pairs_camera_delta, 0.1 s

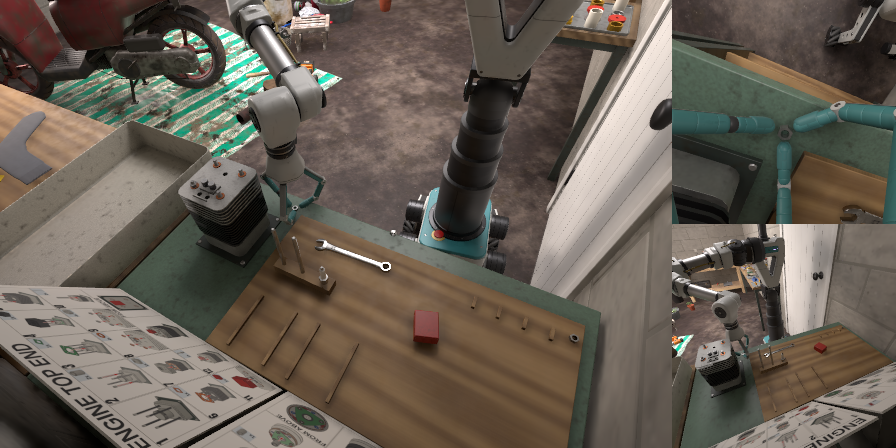R -97 -22 904, 7 63 78, 79 44 -42, 21, tips 0 -17 166, 15 9 167, -15 9 167. Base. Camera 662, -7 -62 -78

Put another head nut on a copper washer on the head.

position x=+0 y=+1 z=+1 rotation rx=+0.0 ry=+0.1 rz=+0.0 grip=-7 thumb thumb_x=+0 thumb_y=+4 thumb_z=+1 index index_x=-4 index_y=-3 index_z=+0 middle middle_x=+4 middle_y=-3 middle_z=+0 | base forward=+0 left=+0 turn_left=+0.0
